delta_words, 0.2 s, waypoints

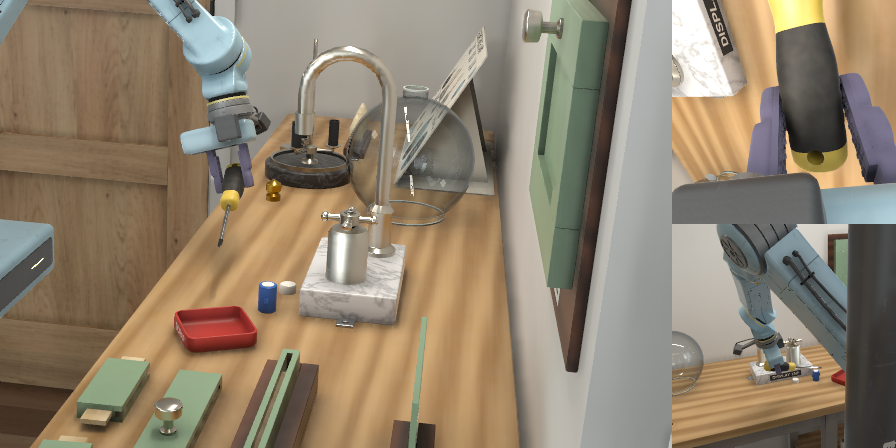R -108 444 1516, 26 92 -29, -95 30 11, 32. Base. Camera 1415, 2 32 95, 100 -6 0

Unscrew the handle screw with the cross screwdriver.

R right 6 up 56 near 31 tipaway 13 cw 11 tipright 13 close 31 B500500500
